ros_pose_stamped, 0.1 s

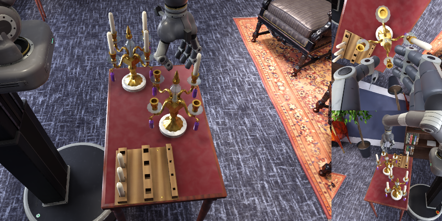R 577 -77 386, 7 3 -100, 92 38 8, 30, tips 0 -28 176, 30 26 178, 0 26 178, -30 25 178. Base. Camera 421 -699 917, 12 62 -78, 98 -17 2
pose: {position: {x: 0.5771, y: -0.0769, z: 0.3862}, orientation: {x: 0.555, y: 0.831, z: 0.032, w: 0.020}}
gripper: {position: 0.0305}
thumb: {thumb_x: 0.0000, thumb_y: -0.0283, thumb_z: 0.1756}
index: {index_x: 0.0303, index_y: 0.0256, index_z: 0.1783}
middle: {middle_x: 0.0000, middle_y: 0.0255, middle_z: 0.1777}
ring: {ring_x: -0.0303, ring_y: 0.0251, ring_z: 0.1780}
base: {forward: 0.0000, left: 0.0000, turn_left: 0.000}

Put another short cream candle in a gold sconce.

pose: {position: {x: 0.5289, y: -0.1093, z: 0.3588}, orientation: {x: 0.556, y: 0.830, z: 0.028, w: 0.018}}
gripper: {position: 0.0306}
thumb: {thumb_x: 0.0000, thumb_y: -0.0293, thumb_z: 0.1755}
index: {index_x: 0.0303, index_y: 0.0263, index_z: 0.1784}
middle: {middle_x: 0.0000, middle_y: 0.0254, middle_z: 0.1777}
ring: {ring_x: -0.0303, ring_y: 0.0257, ring_z: 0.1782}
base: {forward: 0.0002, left: 0.0000, turn_left: 0.000}
